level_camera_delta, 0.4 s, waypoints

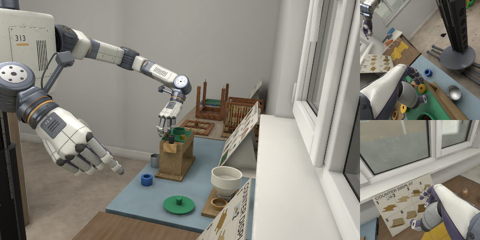R -119 231 502, 61 71 35, 49 0 -87, 40, tips 15 9 124, 15 85 125, 6 44 74, -10 40 66, -22 39 59. L -43 402 1184, 0 100 0, 50 0 87, 35, tips 15 -22 124, 24 -71 126, 6 -71 125, -10 -41 64, -22 -40 58. Base. Camera 585, 1 28 96, 100 -5 0

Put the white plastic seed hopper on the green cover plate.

R500500500500500500499t500500500i500500500m500500500r500500500l500500500 L500496500500500500499t500500500i500500500m500499500r500500502l501501502 B500500500
